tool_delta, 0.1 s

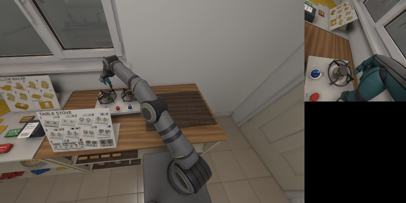R -289 431 519, 0 100 0, -79 0 61, 29, tips 13 11 104, 13 68 106, 5 36 62. Base. Head -6 49. Camera 754, 0 75 66, 100 0 0

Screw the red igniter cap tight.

R495486479500500500501t501500501i500500500m500500500
